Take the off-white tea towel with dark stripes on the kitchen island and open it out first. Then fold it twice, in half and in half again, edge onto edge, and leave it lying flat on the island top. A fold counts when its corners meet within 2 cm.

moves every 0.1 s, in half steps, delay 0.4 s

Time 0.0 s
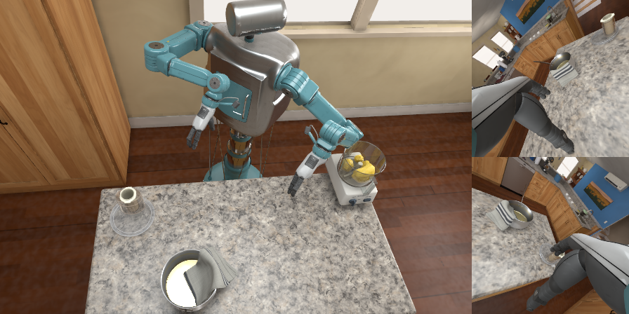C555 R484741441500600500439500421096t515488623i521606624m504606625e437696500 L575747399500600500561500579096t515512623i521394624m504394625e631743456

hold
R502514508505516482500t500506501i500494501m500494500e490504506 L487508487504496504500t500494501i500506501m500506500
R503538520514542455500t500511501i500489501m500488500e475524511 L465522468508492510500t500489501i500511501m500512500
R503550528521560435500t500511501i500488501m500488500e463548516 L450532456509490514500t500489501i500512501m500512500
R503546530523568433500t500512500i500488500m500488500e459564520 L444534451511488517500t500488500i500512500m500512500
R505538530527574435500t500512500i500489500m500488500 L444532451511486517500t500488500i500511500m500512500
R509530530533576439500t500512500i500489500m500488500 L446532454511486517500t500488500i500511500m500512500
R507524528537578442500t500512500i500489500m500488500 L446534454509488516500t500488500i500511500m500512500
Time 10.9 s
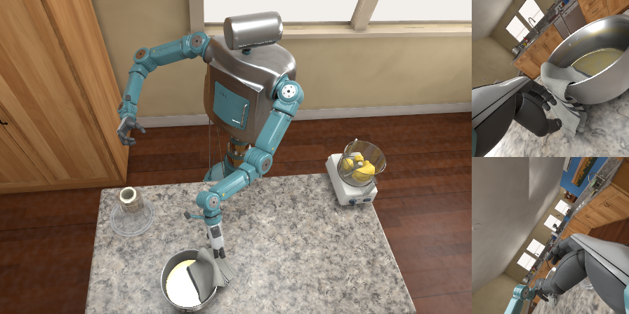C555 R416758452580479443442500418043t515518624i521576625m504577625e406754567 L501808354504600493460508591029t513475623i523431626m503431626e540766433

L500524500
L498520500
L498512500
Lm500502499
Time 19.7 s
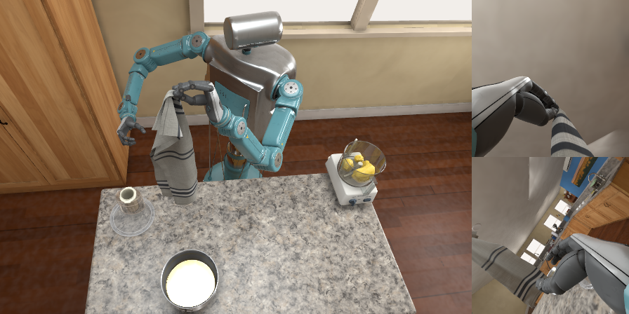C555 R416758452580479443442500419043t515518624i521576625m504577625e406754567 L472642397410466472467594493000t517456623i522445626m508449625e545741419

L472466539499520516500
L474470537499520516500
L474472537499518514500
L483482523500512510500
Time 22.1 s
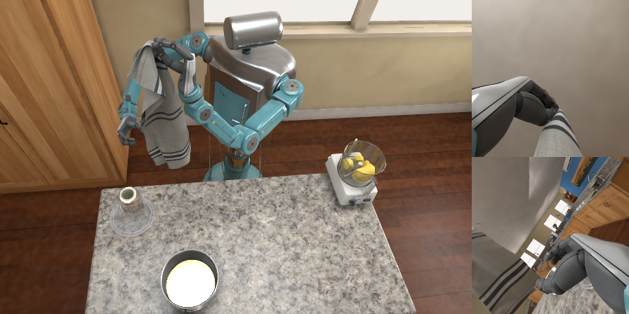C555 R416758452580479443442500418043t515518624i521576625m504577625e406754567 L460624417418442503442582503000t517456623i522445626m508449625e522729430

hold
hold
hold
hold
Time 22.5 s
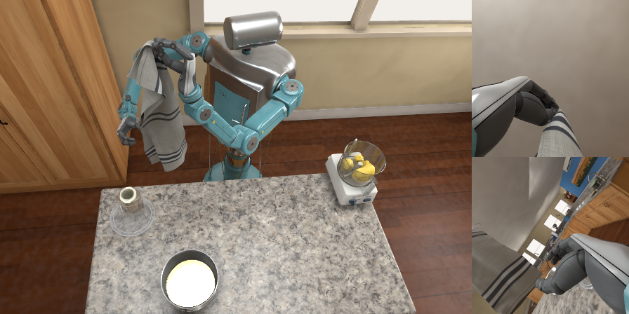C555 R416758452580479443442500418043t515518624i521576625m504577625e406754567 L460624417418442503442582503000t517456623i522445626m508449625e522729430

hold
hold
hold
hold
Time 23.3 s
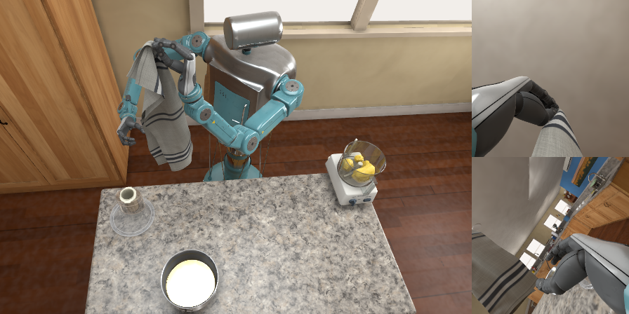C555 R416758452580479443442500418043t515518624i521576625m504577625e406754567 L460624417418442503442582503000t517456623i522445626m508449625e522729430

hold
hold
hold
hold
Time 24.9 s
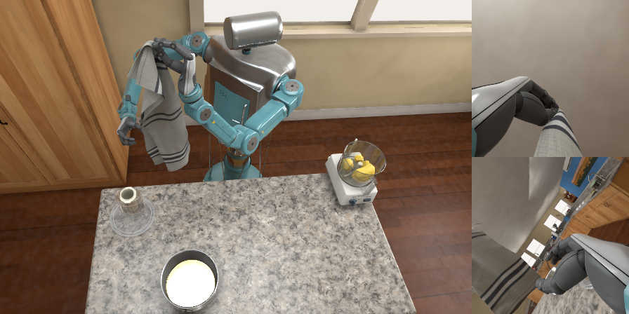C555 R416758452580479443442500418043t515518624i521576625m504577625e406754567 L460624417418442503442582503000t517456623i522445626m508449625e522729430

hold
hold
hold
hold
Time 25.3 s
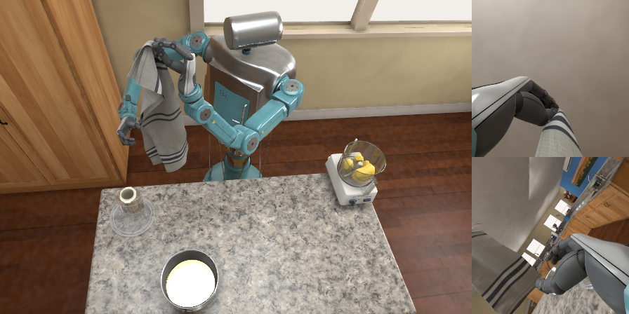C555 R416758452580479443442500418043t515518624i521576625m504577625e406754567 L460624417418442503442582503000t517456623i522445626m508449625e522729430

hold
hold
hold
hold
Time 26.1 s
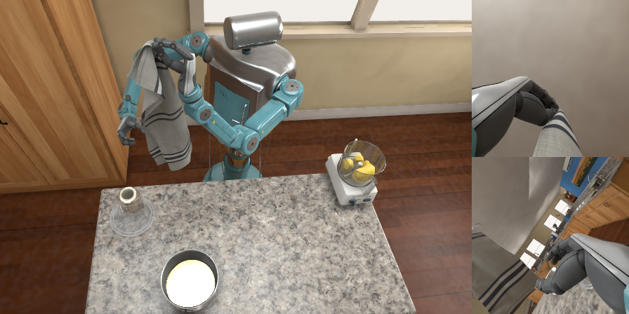C555 R416758452580479443442500418043t515518624i521576625m504577625e406754567 L460624417418442503442582503000t517456623i522445626m508449625e522729430

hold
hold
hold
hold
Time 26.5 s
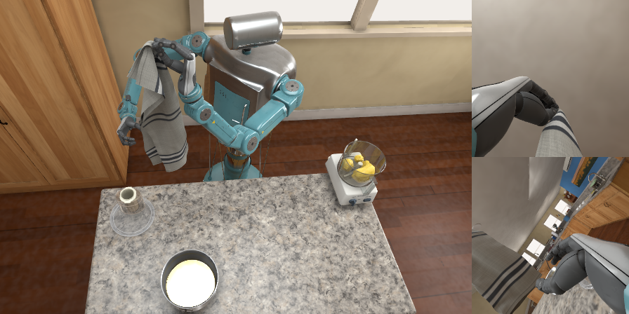C555 R416758452580479443442500418043t515518624i521576625m504577625e406754567 L460624417418442503442582503000t517456623i522445626m508449625e522729430

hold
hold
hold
L500500500500502500500
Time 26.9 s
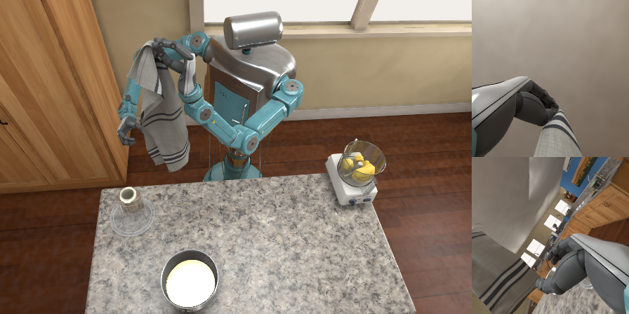C555 R416758452580479443442500418043t515518624i521576625m504577625e406754567 L460624417418442503442582503000t517456623i522445626m508449625e522729430

L502500500500504500500
R502500500500498500500 L502500500500508500500
R504502500 L504498502500514500500
R506502498500498500500 L504498504500518500500
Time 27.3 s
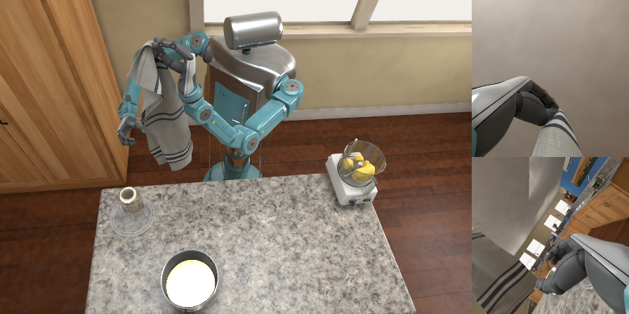C555 R416758452580479443442500418043t515518624i521576625m504577625e406754567 L460624417418442503442582503000t517456623i522445626m508449625e522729430

R508502498500498500500 L504500506498520500500
R508502498500496500500 L506500504500524500500
R508502500500496500500 L506500504500528500500
R508502500500496500500 L506500506500530500500
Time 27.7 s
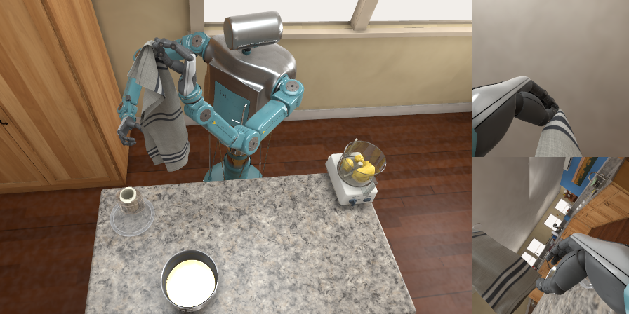C555 R417758452580479444443500418043t515518624i521576625m504577625e406754567 L460624417419443508443582506000t517456623i522445626m508449625e523728429

R508502498500496500500 L506500506500530500500
R510502498500496500500 L506500506500530500500
R510502498500494500500 L506498506500532500500
R510502498500494500500 L506498508500532500500
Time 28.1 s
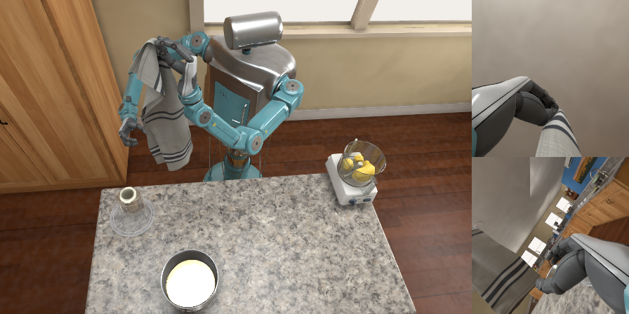C555 R419759452581479446445500417043t515518624i521576625m504577625e406754566 L461624419421442522445582516000t517456623i522445626m508449625e526726427

R510502498500496500500 L506500508500532500500
R510504498500496500500 L504500508500532498500
R510504498500496500500 L504500506500532498500
R508502498500496500500 L504498506500530500500
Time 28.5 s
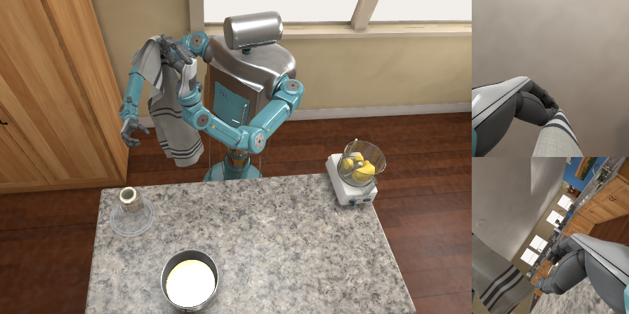C555 R421759452583479449448500415043t515518624i521576625m504577625e406754565 L463624421428443539450582528000t517456623i522445626m508449625e528722426

R508502500500496500500 L504500506500528500500
R506502500500496500500 L502500506500524500500
R506502498500496500500 L502500506500522500500
R506500498 L502500506500518500500
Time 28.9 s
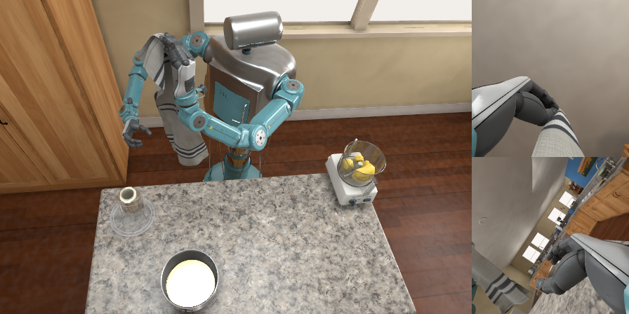C555 R423760452585479451450500413043t515518624i521576625m504577625e406754564 L464623423439443555458582539000t517456623i522445626m508449625e528719426

R504502500500498500500 L502500504500516500500
R504502500 L502498502500512500500
L500498502
L500500502500502500500
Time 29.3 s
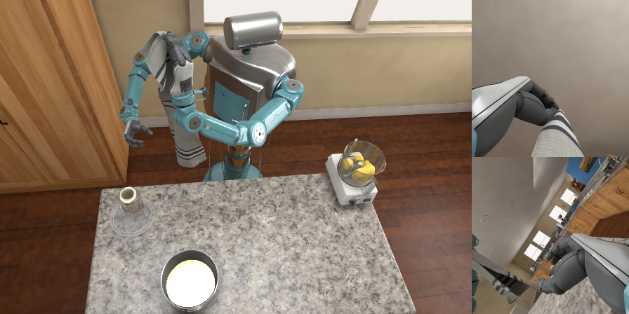C555 R424760452586479454453500412043t515518624i521576625m504577625e406754563 L465623424450443565466582546000t517456623i522445626m508449625e527716427

hold
hold
hold
hold
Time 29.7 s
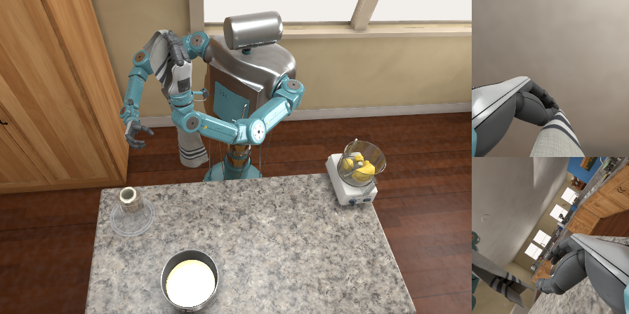C555 R425761452587479455454500411043t515518624i521576625m504577625e406754563 L466623425456443569470582548000t517456622i522445626m508449625e526714428

hold
hold
hold
hold
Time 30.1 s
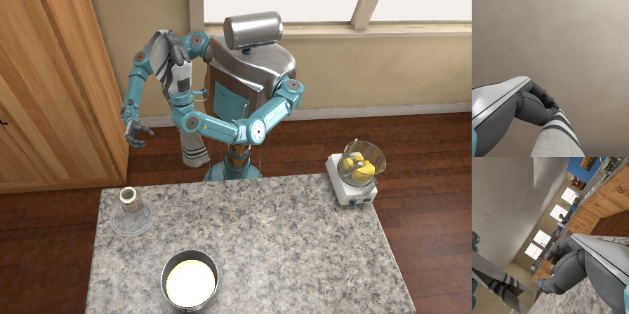C555 R425761452587479455454500411043t515518624i521576625m504577625e406754563 L466623425456443570470582549000t517456622i522445626m508449625e526714428

hold
hold
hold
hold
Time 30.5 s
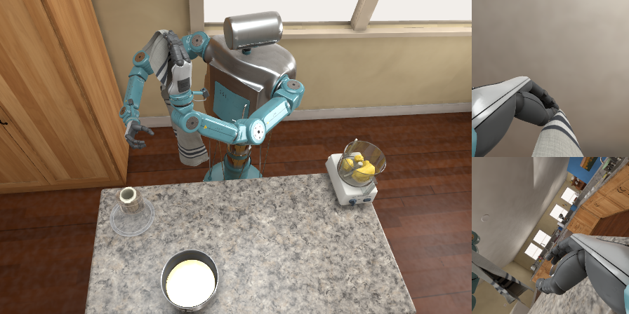C555 R425761452587479455454500411043t515518624i521576625m504577625e406754563 L466623425456443570470582549000t517456622i522445626m508449625e526714428

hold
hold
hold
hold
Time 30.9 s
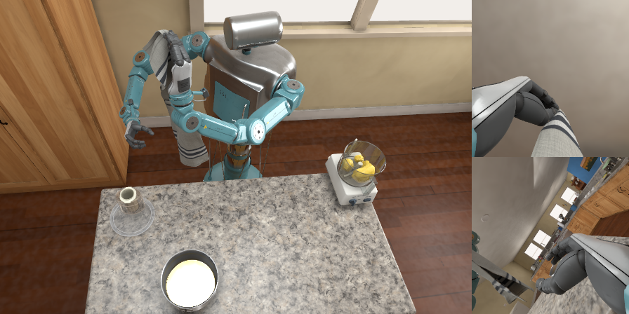C555 R425761452587479455454500411043t515518624i521576625m504577625e406754563 L466623425456443570470582549000t517456622i522445626m508449625e526714428

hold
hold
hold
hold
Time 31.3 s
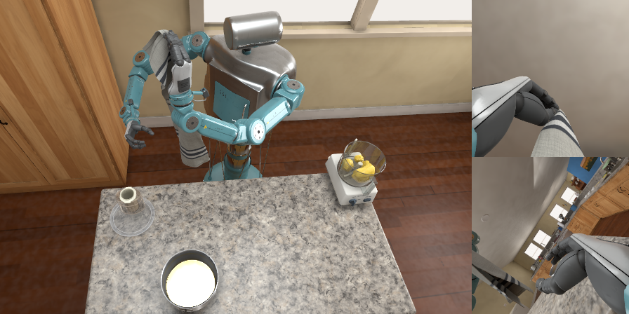C555 R425761452587479455454500411043t515518624i521576625m504577625e406754563 L466623425456443570470582548000t517456622i522445626m508449625e526714428

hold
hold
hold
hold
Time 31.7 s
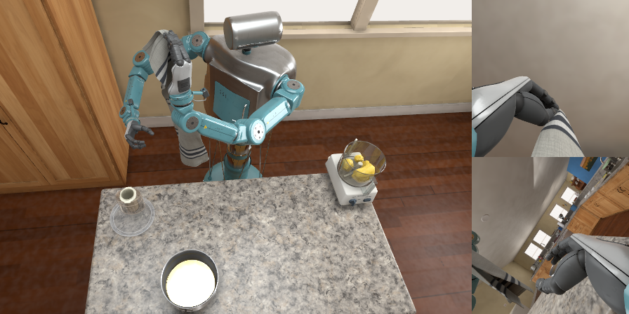C555 R425761452587479455454500411043t515518624i521576625m504577625e406754563 L466623425456443570470582548000t517456622i522445626m508449625e526714428

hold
R530500505500508502500i500499500
R560502509500518500500t500507499i500495499m500498499
R576502511500524500500t500502500i500498500m500498500
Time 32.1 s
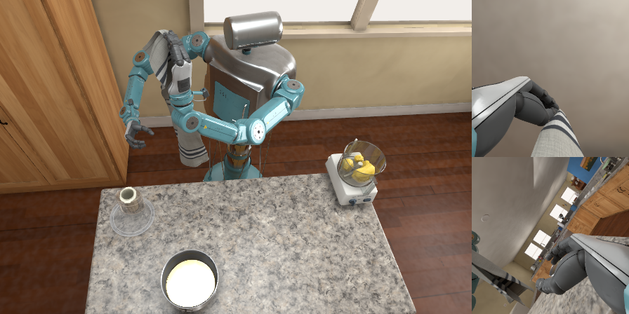C555 R425761452587479455454500411043t515518624i521576625m504577625e406754563 L466623425456443570470582548000t517456622i522445626m508449625e526714428

R576502511500524500500t500507500i500496500m500498500
R576502511498522500500t500498501i500501501
R576502511498522500500i500501500
R574502511500524500500i500502500
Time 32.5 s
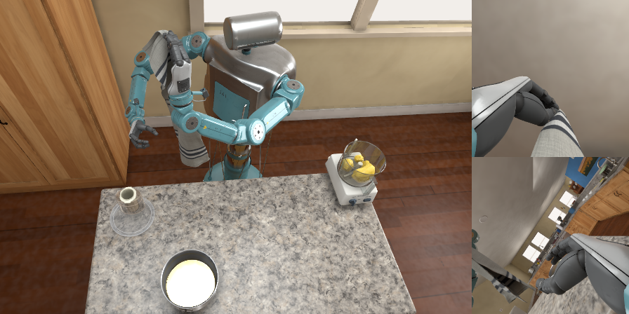C555 R431761452584479449448500414041t515519624i521574625m504576625e408757567 L466623425456443570470582549000t517456622i522445626m508449625e526714428

R566502511500522500500
R540502508500514500500
R514502503500506500500
hold
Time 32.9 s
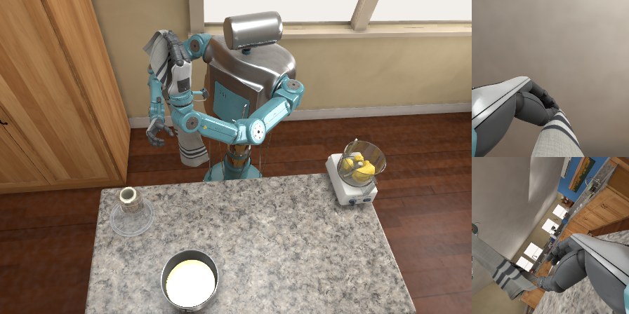C555 R447761454574479436435500424038t515521625i521573626m504574625e422775574 L466623425456443570470582548000t517456622i522445626m508449625e526714428

hold
hold
hold
hold
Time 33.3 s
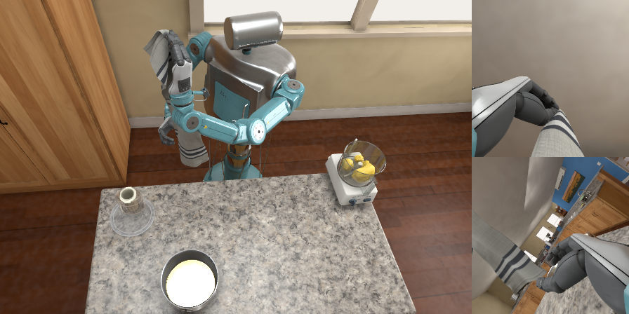C555 R456761455566479428427500432039t515520625i521574625m504574625e440788576 L466623425456443570470582548000t517456622i522445626m508449625e526714428

hold
hold
hold
hold
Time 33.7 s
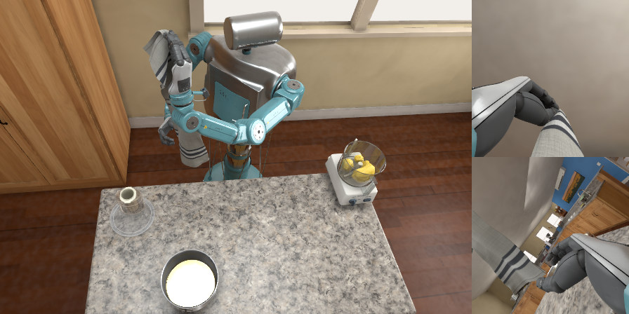C555 R456762455566479428427500432039t515520625i521574625m504574625e440788576 L466623425456443570470582548000t517456622i522445626m508449625e526714428

hold
hold
hold
hold
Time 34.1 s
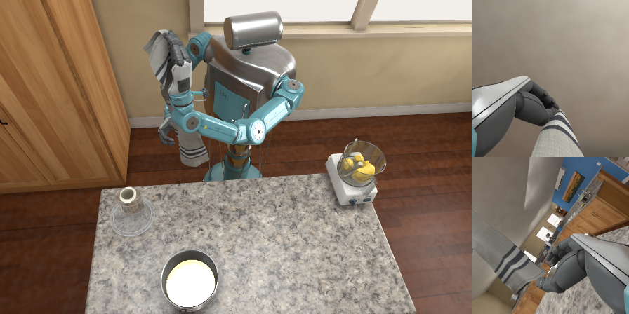C555 R456762455567479428427500432039t515520625i521574625m504574625e439788576 L466623425456443570470582549000t517456623i522445626m508449625e526714428

hold
R503492480500492500500t500501500i500499500m500499500
R506488462500484500500
R508488458500484500500
R512494464500490500500
R519496473
R523498479
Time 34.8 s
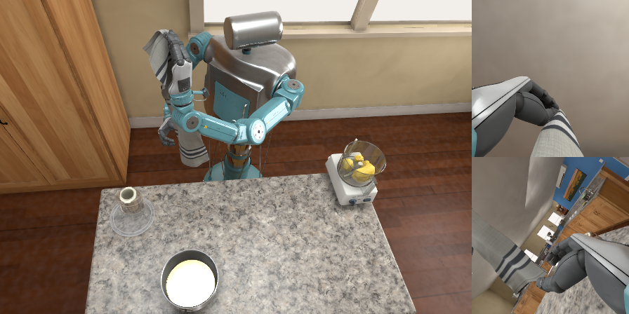C555 R456760453569479431429499429039t515520625i521573625m504574625e437788574 L466623426456443570470582548000t517456623i522445626m508449625e526714428

R523498479
R521500479
R515500489
hold
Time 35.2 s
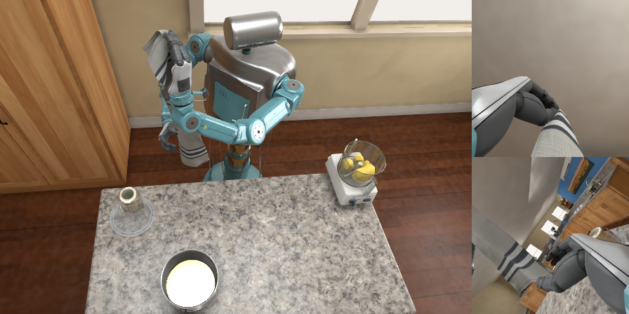C555 R460759446574479436434499425038t515520625i521573625m504573625e431785565 L466623425456443569470582549000t517456623i522445626m508449625e526714428

R500500500
hold
hold
hold
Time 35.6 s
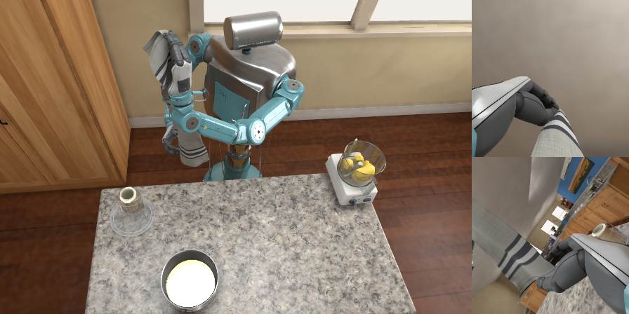C555 R463759443573479435434499425038t515520625i521573625m504573625e435787561 L466623425456443569470582549000t517456623i522445626m508449625e526714428

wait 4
Rt500506500i500495500m500496500
hold
Rt500506500i500495500m500496500
Rt500505500i500495500m500496501
Rt500505500i500495500m500496501
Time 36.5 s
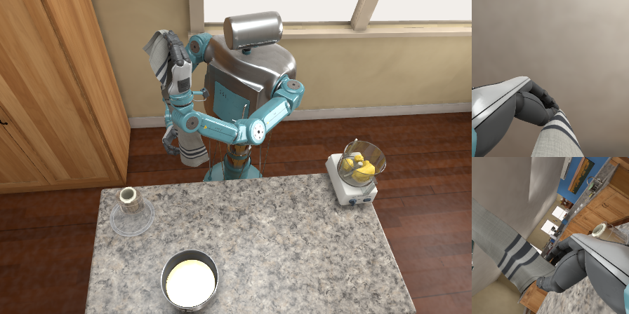C555 R463759443573479435434499425038t515520625i521573625m504573625e435788561 L466623425456443569470582548000t517456623i522445626m508449625e526714428

Rt500505500i500495500m500495500
Rt500505500i500494500m500494500
Rt500505500i500494500m500494500
Rt499505500i500494500m500494500
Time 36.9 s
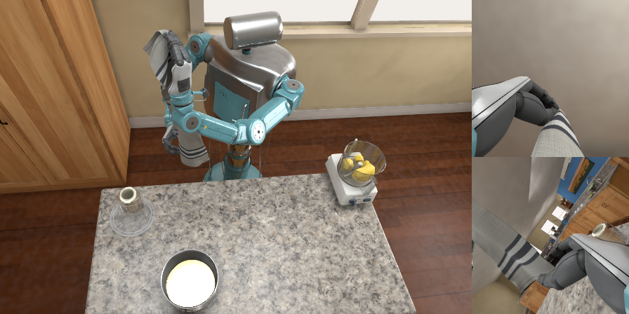C555 R463759443573479435434499425025t515527625i521567626m504569625e435788561 L466623425456443569470582548000t517456623i522445626m508449625e526714428

Rt499505500i500494500m500494500
Rt500505500i500494500m500494500
Rt500506500i500494500m500494500
Ri500496499m500496499
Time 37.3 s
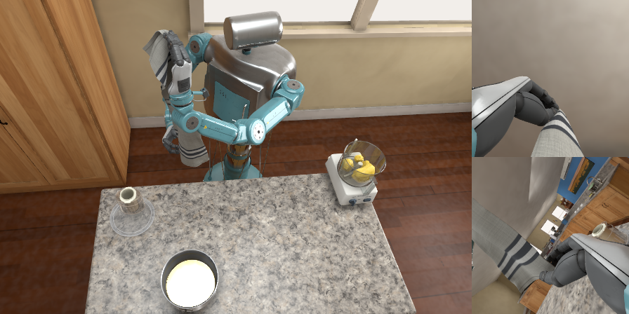C555 R463759443573479435434499425012t516533625i521560626m504562626e435788561 L466623425456443569470582548000t517456623i522445626m508449625e526714428

Rt501511496i499491497m500495498
Rt503525489i498482492m500491496
Rt505536480i497474487m501488493
Rt505536480
